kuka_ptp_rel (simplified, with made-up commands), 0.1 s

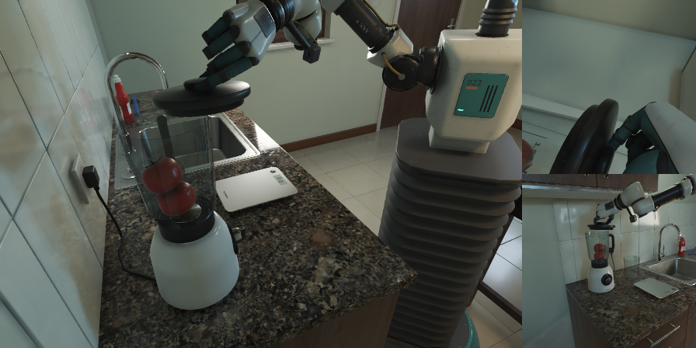R joints -5 136 108 54 -30 20, 568 -462 406, 44 -74 -51, 86 51 1, 28, tips 18 18 124, 14 76 125, 6 45 63, -10 42 56, -22 42 51. Torso joints 338. Camera 954 -198 518, -78 -36 -52, -39 92 -5

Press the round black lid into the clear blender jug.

PTP_REL {A1 -2.19, A2 0.32, A3 -3.31, A4 1.10, A5 2.22, A6 -1.18}
GRIP(12.9)
